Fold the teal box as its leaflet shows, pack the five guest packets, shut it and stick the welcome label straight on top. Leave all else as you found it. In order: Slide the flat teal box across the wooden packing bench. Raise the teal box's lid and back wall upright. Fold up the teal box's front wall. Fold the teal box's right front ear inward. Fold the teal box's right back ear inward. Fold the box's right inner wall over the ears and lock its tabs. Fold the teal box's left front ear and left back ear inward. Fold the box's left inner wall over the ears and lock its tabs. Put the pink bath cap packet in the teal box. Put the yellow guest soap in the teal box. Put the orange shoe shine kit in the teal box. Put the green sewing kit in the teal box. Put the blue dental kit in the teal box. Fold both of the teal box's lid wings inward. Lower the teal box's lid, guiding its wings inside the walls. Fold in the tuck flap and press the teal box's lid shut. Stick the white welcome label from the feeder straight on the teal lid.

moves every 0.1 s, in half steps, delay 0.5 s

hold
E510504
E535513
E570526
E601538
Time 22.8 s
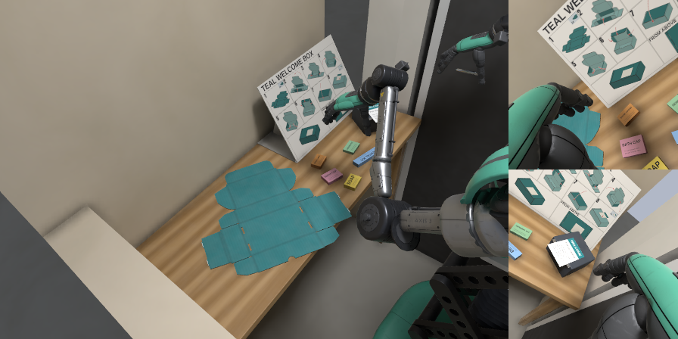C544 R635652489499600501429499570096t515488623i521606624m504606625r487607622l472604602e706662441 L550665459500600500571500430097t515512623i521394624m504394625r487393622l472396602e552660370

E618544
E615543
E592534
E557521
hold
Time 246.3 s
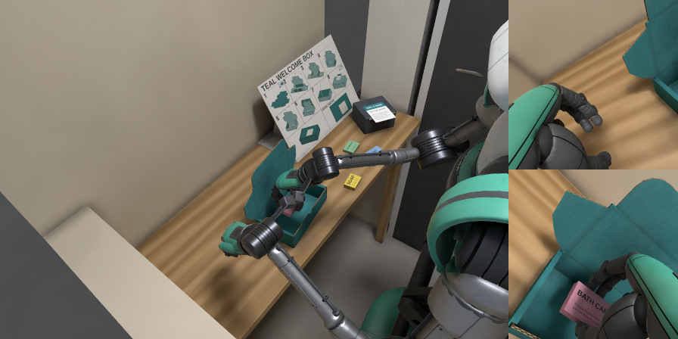C544 R502697418501600501418500557037t515522624i523575625m506573625r490542556l478542551e601671431 L475687375509599511577500436033t515476624i523429626m506429625r490460566l478461559e542675300

R487566511
R486570512500498500500t501517496
R491564509
R495552504
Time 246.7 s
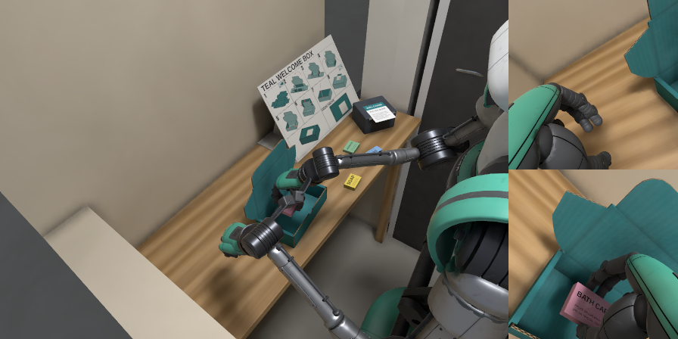C544 R502698418500600501418500557037t513522624i524574625m506573625r490543556l478542551e601671431 L474687375509599511577500436033t515476624i523429626m506429625r490460566l478461559e542675300

R500540500
R502534499
R500520500
R501508502
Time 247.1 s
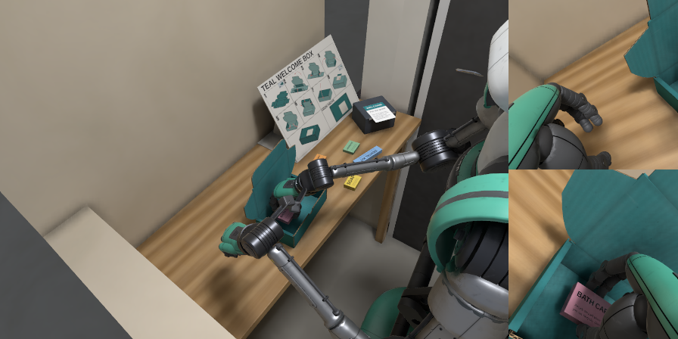C544 R499711420501600501417501556037t514522624i524575625m506573625r490543556l478542551e601672430 L474687375509599511577500436033t515476624i523429626m506429625r490460566l478461559e542675300

hold
L498500501
hold
Rt501509498i500499500m500493498
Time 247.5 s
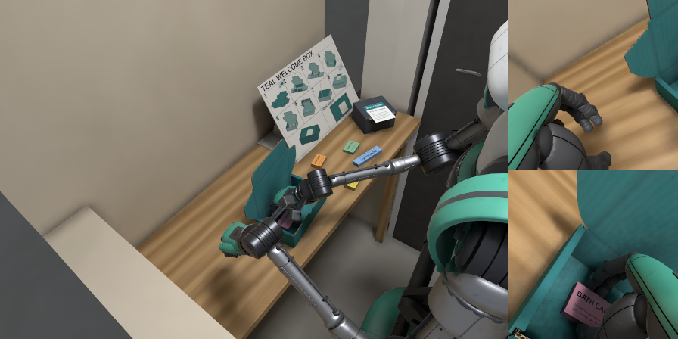C544 R499717420500600501417500556037t514522624i524574625m506573625r490543556l478542551e602673429 L474687375509599511577500436033t515476624i523429626m506429625r490460566l478461559e542675300

Rt500501500i500500501m500499500
Rt500499500i500501500m500501500
Rt500499500i500502500m500502500
Rt500499500i500504500m500503500
Rt500498500i500505500m500503500
Rt500492500i500510500m500508500r500498503l500499503
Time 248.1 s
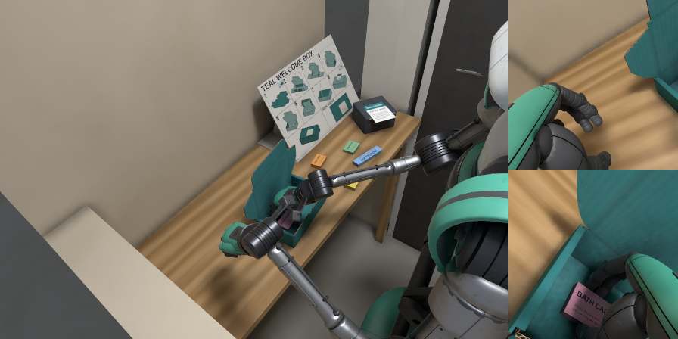C544 R499717420500600501417499556038t514521624i524574625m506573625r490543556l478542551e602673429 L475686375509599511577500436033t515476624i523429626m506429625r490460566l478461559e542675300

Rt501491500i500511500m500509500r500497504
Rt501491500i500510500m500509500r500498507l501498506
Rt502494500i500508501m501507501
R501490502t501500500r500500504l500500503
R503464501t500502500r500500502l500500502
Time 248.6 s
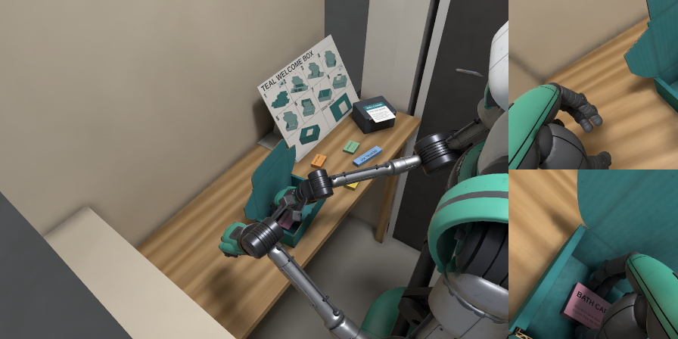C544 R499717420500600501417500556042t514519624i524576625m506575625r490543556l478542551e602673429 L475686375509599511577500436033t515476624i523429626m506429625r490460566l478461559e542675300

R502434499t500503500i500499500m500499500r500500502l500500502e489490514
R501414497i500494500m500496500r500500502l501499502
R510414502i500494500
R526424512i500495500m500497500
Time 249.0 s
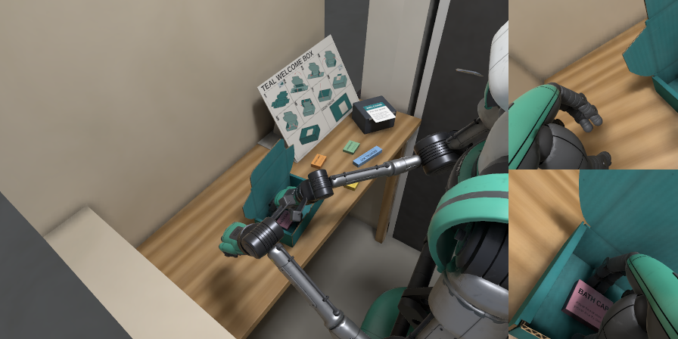C544 R499717420500600501417500556061t515510624i524587626m507585625r490540563l479540557e603673429 L475686375509599511577500436033t515476624i523429626m506429625r490460566l478461559e542675300

R549444527e528498540
R574468542e557502552
R591486553e580506554
R597494557e592504546
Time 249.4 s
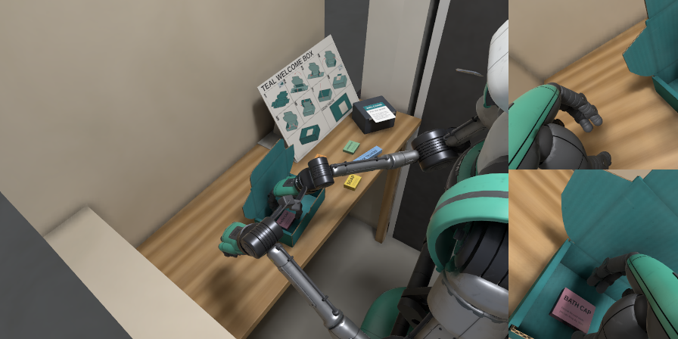C544 R499704420500600501417500556056t515512624i524584626m507583626r490540566l479539559e601672431 L474686375509599511577500436033t515476624i523429626m506429625r490460566l478461559e542675300

R597498557499502498500e597500544
R596502555
R596510555
R596518555
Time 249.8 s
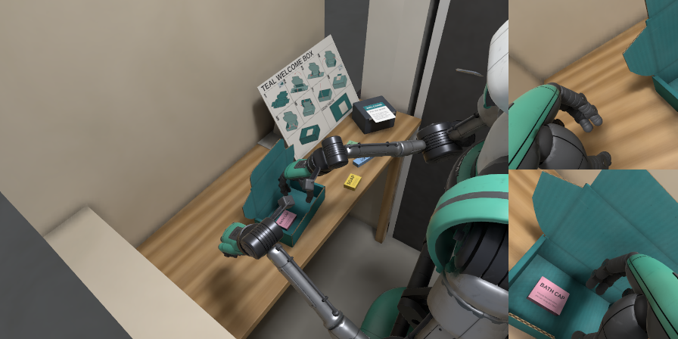C544 R510695426500600501417500556054t515512624i524581626m507581626r490540566l479539559e607671438 L474687375509599511577500436033t515476624i523429626m506429625r490460566l478461559e542675300

R594522554
R593524553
R586522549e603444532
R575520543e587438528
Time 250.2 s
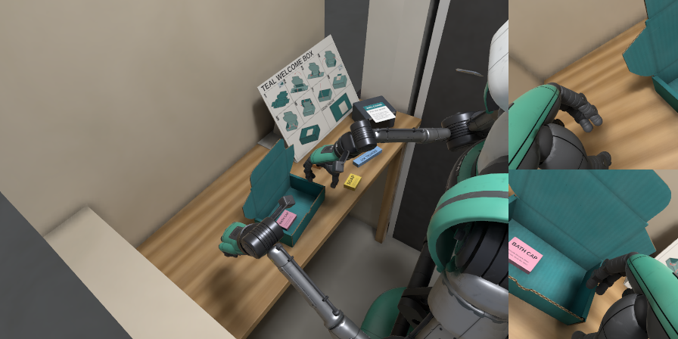C544 R530694437500600500418500557054t515512624i524581626m507581626r490540566l479539559e626671447 L474686375509599511577500436033t515476624i523429626m506429625r490460566l478461559e542675300

R553514532
hold
R506502504
hold
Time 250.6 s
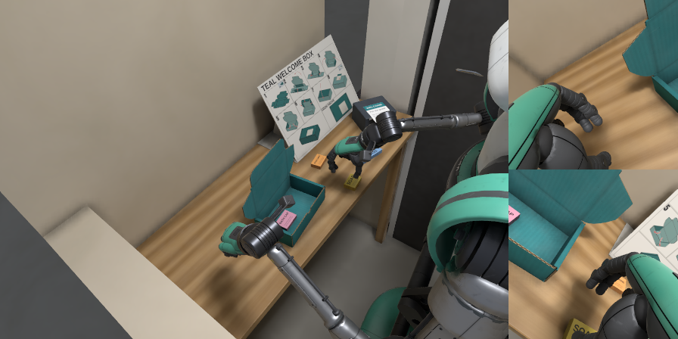C544 R550699449501600500417500556054t515512624i524581626m507581626r490540566l479539559e654662454 L474686375509599511577500436033t515476624i523429626m506429625r490460566l478461559e542675300

hold
R493528504
R487554504500498500500
R487566504
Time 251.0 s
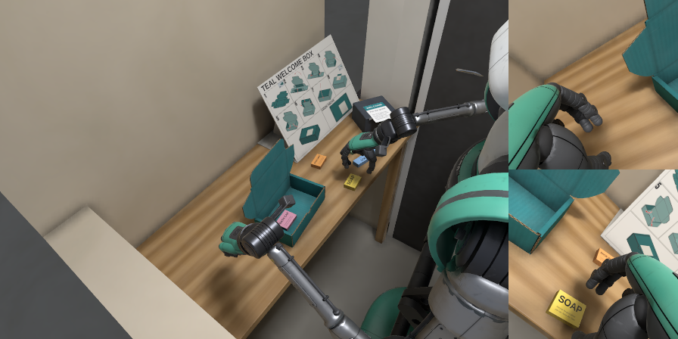C544 R557701453501600500417501556054t515512624i524581626m507581626r490540566l479539559e662656457 L474686375509599511577500436033t515476624i523429626m506429625r490460566l478461559e542675300

R490558503
R496552502
R500544500
R502528499
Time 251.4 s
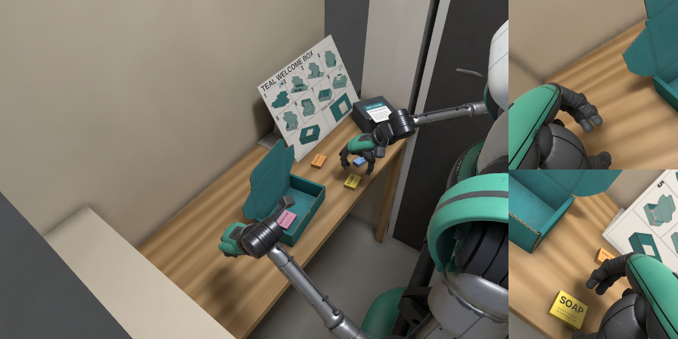C544 R556705453501600500417501556054t515512624i524581626m507581626r490540566l479539559e661656456 L474686375509599511577500436033t515476624i523429626m506429625r490460566l478461559e542675300

hold
hold
Rt500502500i500497500m500497500
Rt500504500i500495500m500495500
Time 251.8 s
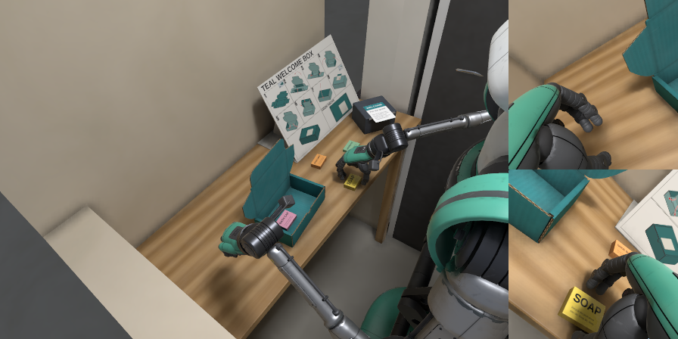C544 R555716454501600500417501556054t515512624i524581626m507581626r490540566l479539559e660661453 L474686375509599511577500436033t515476624i523429626m506429625r490460566l478461559e542675300

Rt500504500i500495500
Rt500504500i500495500m500495500
Rt500504500i500494500m500495500
Rt500504500i500494500m500495500
Rt500504500i500494500m500495500
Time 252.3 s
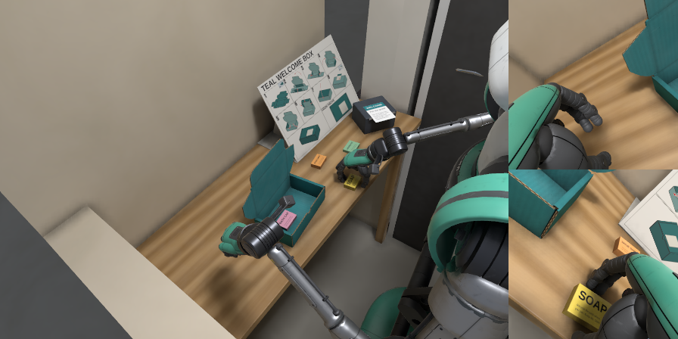C544 R554718454501600500417500556053t515513624i524580626m507581625r490540566l479539559e660661452 L474686375509599511577500436033t515476624i523429626m506429625r490460566l478461559e542675300

Rt499504500i500493500m500495500
Rt499504500i500493500m500498500
Rt500499500i499492500m500500499
Rt500503499i499496499m500497499
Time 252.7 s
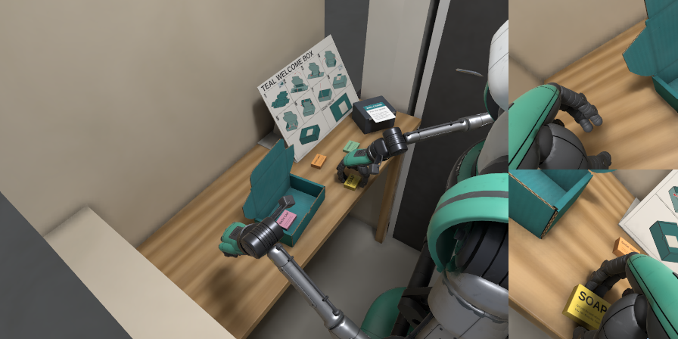C544 R554718454500600500417500556043t515517624i524576626m507574625r490540566l479539559e660661452 L474686375509599511577500436033t515476624i523429626m506429625r490460566l478461559e542675300

Rt501511498i499493498m499493498r500500498l500500499
Rt502520496i499491497m499491498r500500497l501500497
Rt502521495i499490497m499491497
R502496499t502521495r500500497
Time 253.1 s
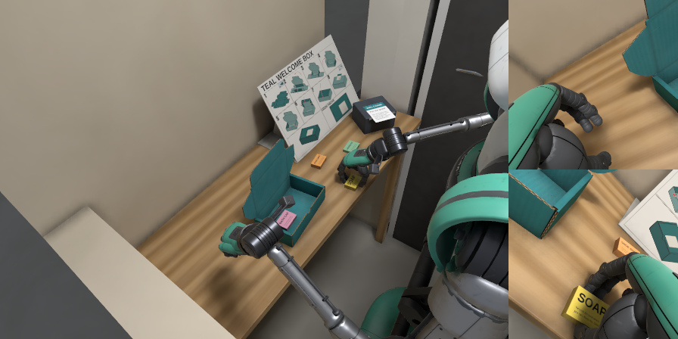C544 R554718454500600500417500556036t515520625i524571626m507570626r490540566l479539559e660661452 L474686375509599511577500436033t515476624i523429626m506429625r490460566l478461559e542675300

R502472499m500491497r500500497l501500497
R497442499
R480420492t501520496r500500497
R459414480r500501497l500500498
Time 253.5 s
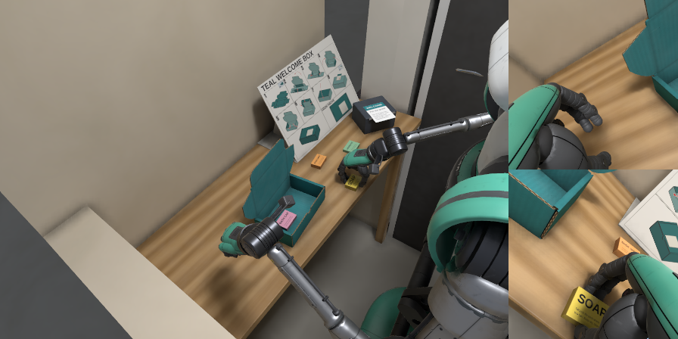C544 R554718454500600500417500556034t515520624i524569626m506569625r490540564l479539558e660662452 L474686375509599511577500436033t515476624i523429626m506429625r490460566l478461559e542675300

R433422468
R415438459
R402462450r500501498l500501499
R396482446
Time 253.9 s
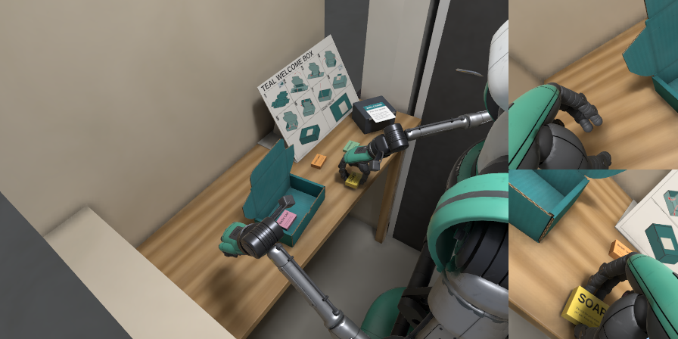C544 R555713454501600500417500556033t515521624i524569625m506569625r490540561l480539555e660660453 L474686375509599511577500436033t515476624i523429626m506429625r490460566l478461559e542675300

R395496445e382522469
R396500447r499501499l500501499
R407504452
R422504460
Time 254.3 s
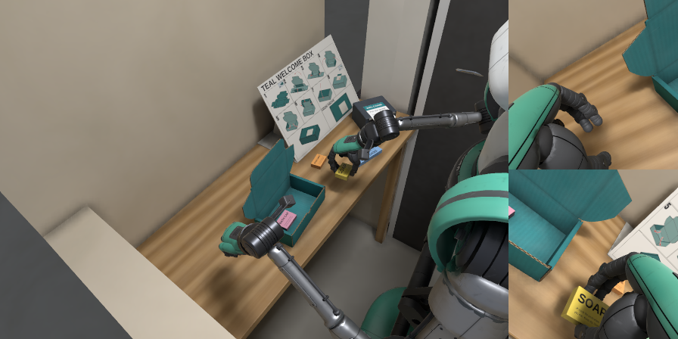C544 R543698448501600500417501556033t515521625i524569625m506569625r490541558l479539553e646666453 L474686375509599511577500436033t515476624i523429626m506429625r490460566l478461559e542675300

R455502477
R482500491
hold
hold
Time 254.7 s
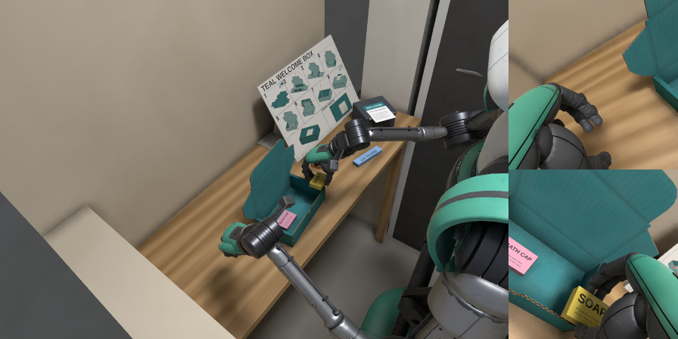C544 R520696436502600500417501556033t515521625i524569625m506569625r490542557l479540552e617671444 L474687375509599511577500436033t515476624i523429626m506429625r490460566l478461559e542675300

hold
hold
R495522504
R490546507500502500500
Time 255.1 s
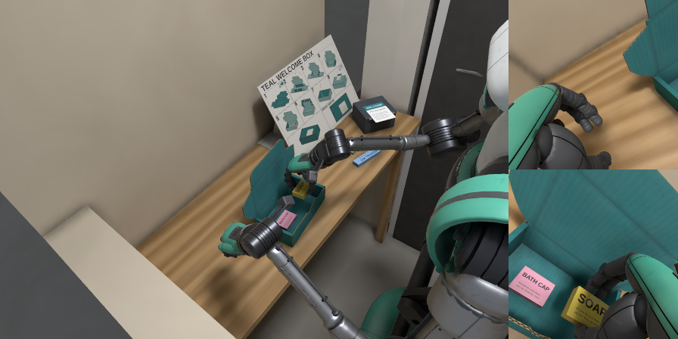C544 R511696432501600501417501556033t515521625i524569625m506569625r490542557l478541551e611671442 L474687375509599511577500436033t515476624i523429626m506429625r490460566l478461559e542675300

R485566510
R484572508
R489566505
R495552503
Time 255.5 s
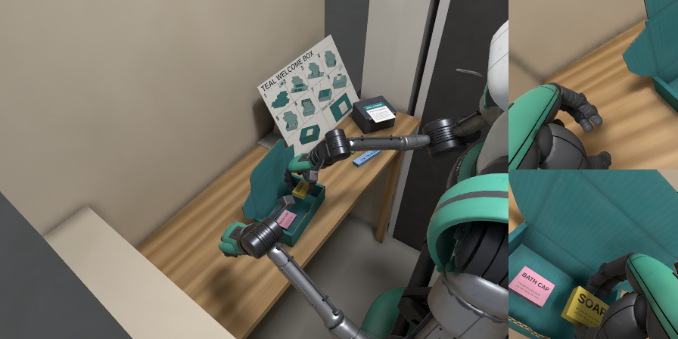C544 R511696432501600500417501556033t515521625i524569625m506569625r490542557l478541551e611671442 L474686375509599511577500436033t515476624i523429626m506429625r490460566l478461559e542675300

R499538503
R501532502
R502520499
hold
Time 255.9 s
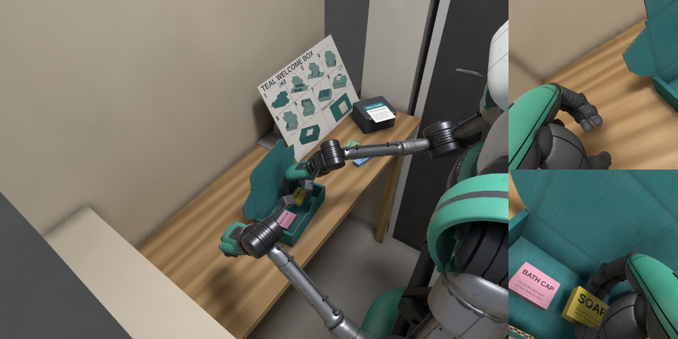C544 R509708434501600500418501557033t515521625i524569625m506569625r490542557l478541551e611672440 L474686375509599511577500436033t515476624i523429626m506429625r490460566l478461559e542675300

R502506499
hold
hold
Rt501510498i499495499m500495498
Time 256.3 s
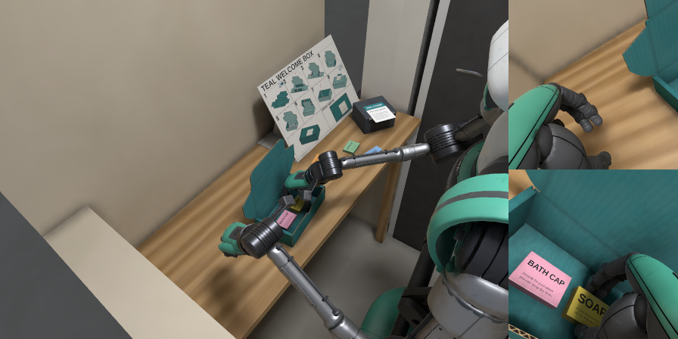C544 R508717435501600500418501557033t515521625i524569625m506569625r490542557l478541551e612673438 L474686375509599511577500436033t515476624i523429626m506429625r490460566l478461559e542675300

Rt500499500i500499500m500499500
Ri500501500m500501500
Rt500499500i500502500m500502500
Rt500499500i500503500m500503500
Rt500498500i500504500m500503500
Rt501494499i500512500m500508500r500500502l500499503
Rt501493500i500513501m500509501r500498506
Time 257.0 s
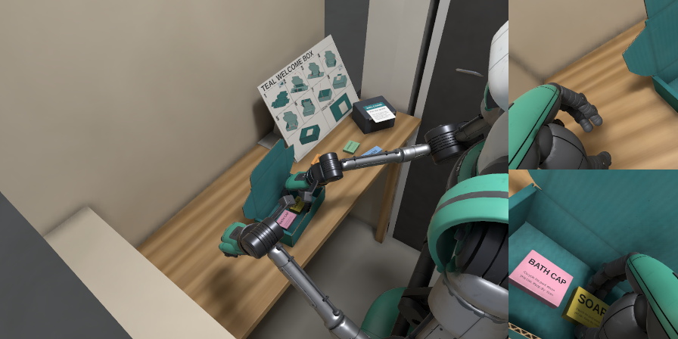C544 R508717435500600501418500557034t515520625i524568625m506569625r490542557l478541551e612673438 L475686375509599511577500436033t515476624i523429626m506429625r490460566l478461559e542675300

Ri500513501m500510501l501498504
Rt500500501i500510500r500499503l501499505
R501490502t500503500i500508500m500506500r500500502
R502464499r500500502e495492512
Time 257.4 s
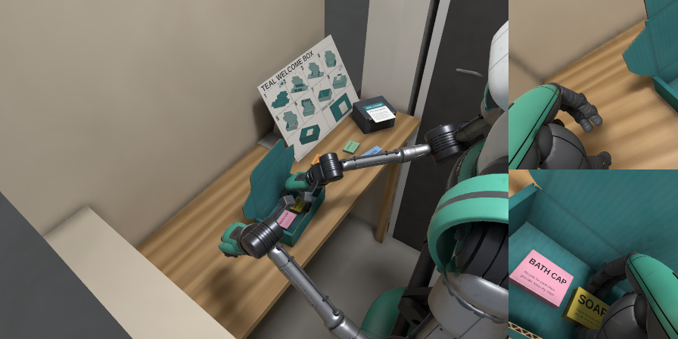C544 R508717434500600500417500556037t514518625i524569625m506571625r490542557l478541551e612673438 L475686375509599511577500436033t515476624i523429626m506429625r490460566l478461559e542675300

R502434499i500499500m500501500l500500502e491488518
R504418498i500495500m500497500r500500502
R509416505i500494500m500496500r500500502
R515422517
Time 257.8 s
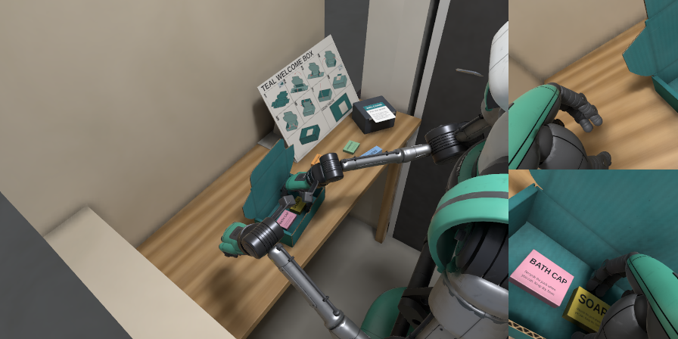C544 R508717434500600501417500556053t515511625i523580625m506579625r490540562l479539556e613673438 L475686375509599511577500436033t515476624i523429626m506429625r490460566l478461559e542675300

R530444539501498502500
R547470564m500499500
R561490579504496503500
R567496585504496503500
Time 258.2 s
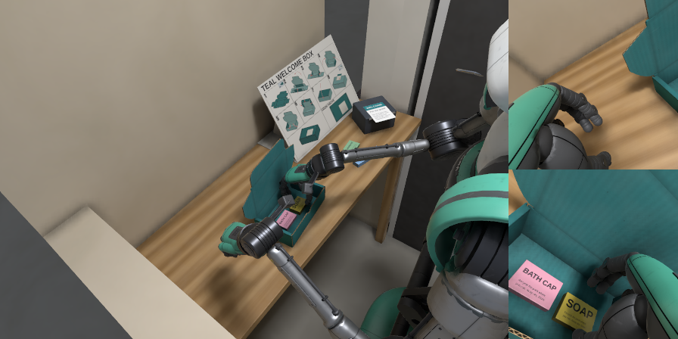C544 R509707434501600501418500557053t515515624i523583625m506582625r490540564l478539559e611672440 L474687375509599511577500436033t515476624i523429626m506429625r490460566l478461559e542675300

R563500587502496504500e581476547
R556504591501496502500
R545512596501496502500
R534522597502496504500
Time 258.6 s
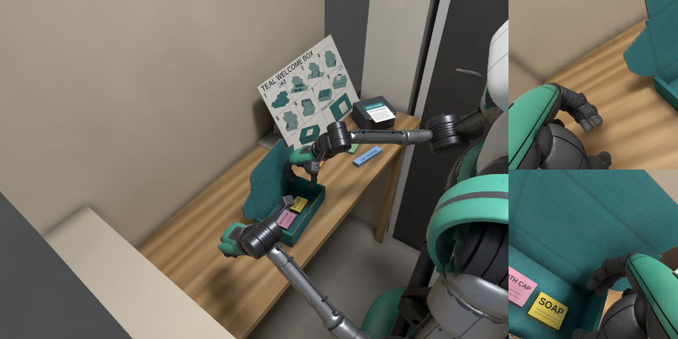C544 R514695441499600501417499556050t515515624i523579625m506579625r490540566l478539559e616670446 L474687375509599511577500436033t515476624i523429626m506429625r490460566l478461559e542675300

R527526591
R520524582502498504500
R513518558
R507510528
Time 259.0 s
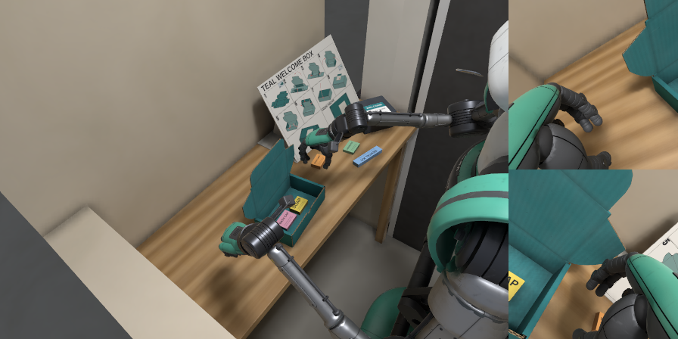C544 R528695461497600503415496553049t515515624i523579625m506579625r490540566l478539559e635664456 L474686375509599511577500436033t515476624i523429626m506429625r490460566l478461559e542675300

hold
hold
hold
R493526504
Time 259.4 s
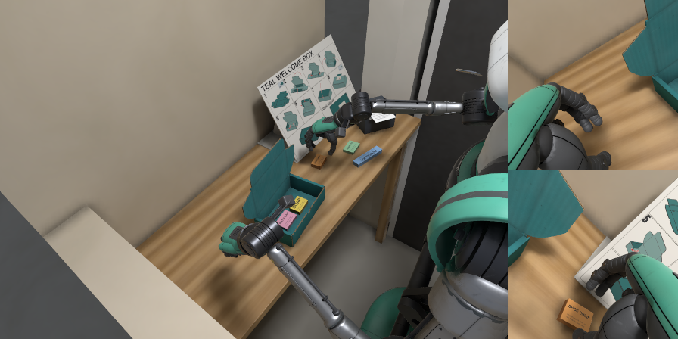C544 R532700479495600504414494551049t515515624i523579625m506579625r490540566l478539559e642661460 L474686375509599511577500436033t515476624i523429626m506429625r490460566l478461559e542675300

R487554506
R489566505
R495560503
R498552501
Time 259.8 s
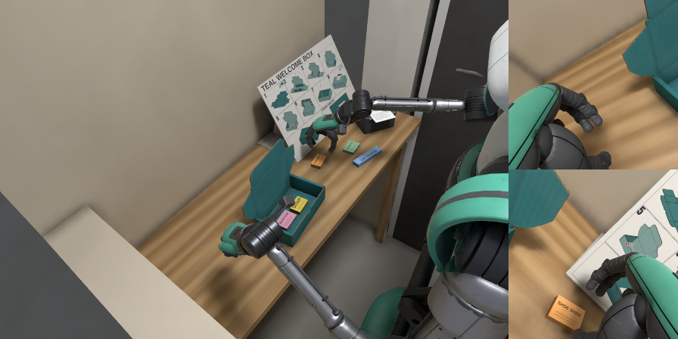C544 R533701480495600504414494551049t515515624i523579625m506579625r490540566l478539559e642661460 L474686375509599511577500436033t515476624i523429626m506429625r490460566l478461559e542675300

R500544500
R502528499
hold
hold
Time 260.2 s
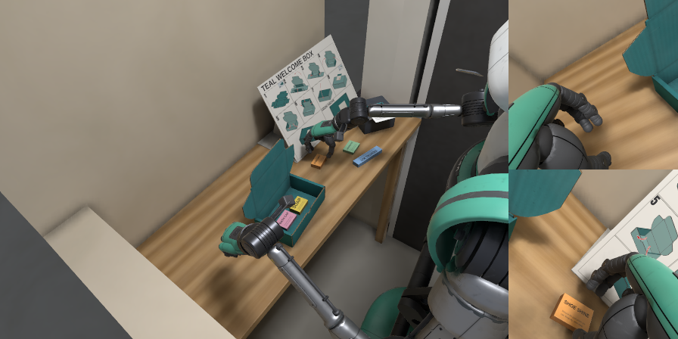C544 R531709481495600504414494551049t515515624i523579625m506579625r490540566l478539559e640663458 L474686375509599511577500436033t515476624i523429626m506429625r490460566l478461559e542675300

hold
Rt500502500i500498500m500497500
Rt500505500i500495500m500495500
Rm500495500
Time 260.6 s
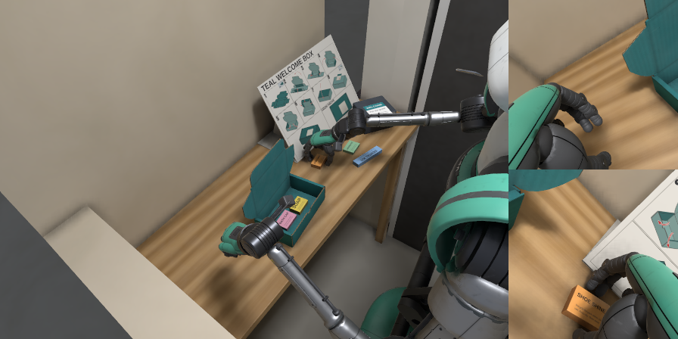C544 R531718482495600504414493551049t515515624i523579625m506579625r490540566l478539559e639665455 L474686375509599511577500436033t515476624i523429626m506429625r490460566l478461559e542675300

Ri500496500m500495500
Rt500505500i500496500m500495500
Ri500496500m500495500
Rt500505500i500496500m500495500
Rt500506500i500496500m500495500
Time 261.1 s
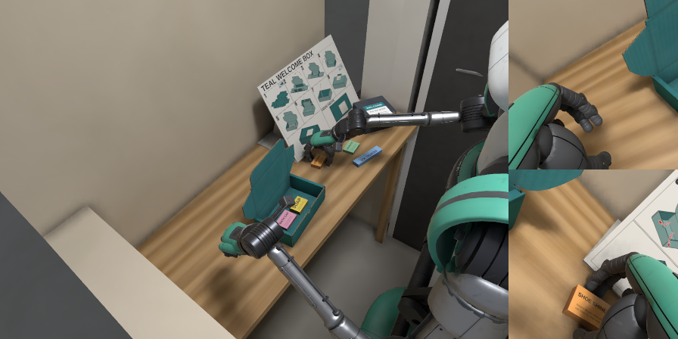C544 R531718481495600504414494551044t515516624i523575625m506575625r490540566l478539559e639665455 L475686375509599511577500436033t515476624i523429626m506429625r490460566l478461559e542675300

Ri500496500m500495500
Rt500503500i500496500m500499500
Rt500501500i500496500m500501500
Rt500504499i501500500m500498499
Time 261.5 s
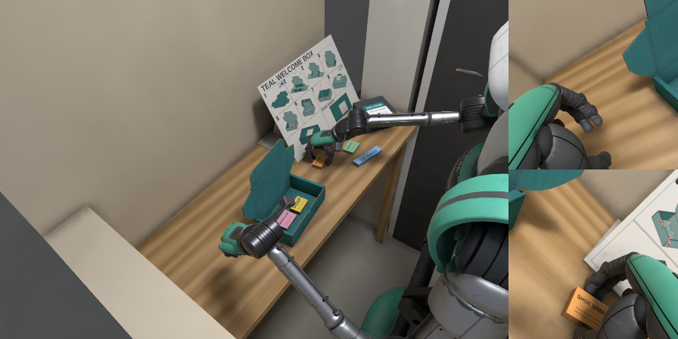C544 R531718481495600504414494551037t515518625i523570625m506569625r490540566l478539559e639665455 L475686375509599511577500436033t515476624i523429626m506429625r490460566l478461559e542675300

Rt501512498i500497499m500495498r500500499l501500499
Rt501519496i499494498m500491497r500500497l501500497
R500498500t502522495i498492498m499490497
R498474501r500500497
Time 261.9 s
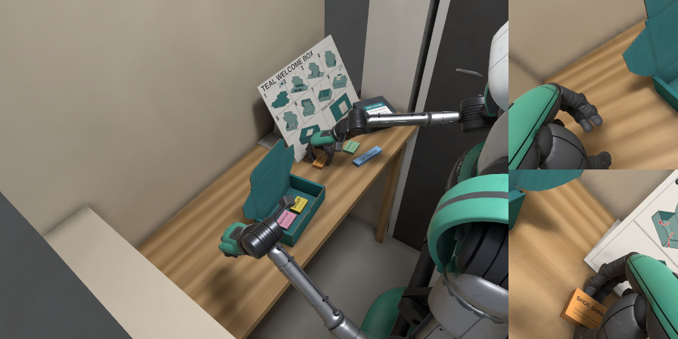C544 R531717481495600504414494551034t515518625i524567625m506567626r490540566l478539559e639665455 L474686375509599511577500436033t515476624i523429626m506429625r490460566l478461559e542675300

R497444499i499492498r500500497l501501497
R497422484i499491498
R497418462m500490496r500500497
R495428431r500501497l500500498
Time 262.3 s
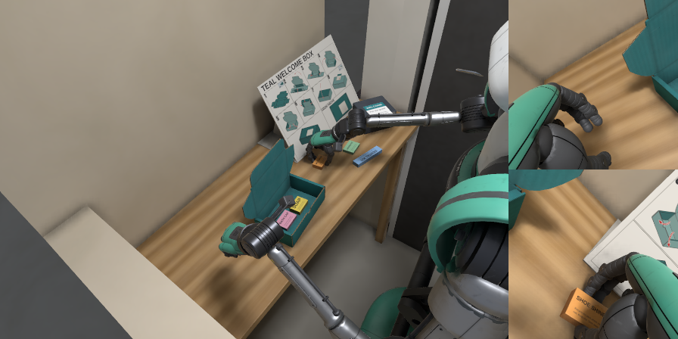C544 R531718481495600504414494551031t515520624i523566625m507566625r490540563l479539557e639665455 L474686375509599511577500436033t515476624i523429626m506429625r490460566l478461559e542675300

R490442407502502499500e485508492
R478462393
R464472391499504498500t501520496r500501498l500501498
R450488393
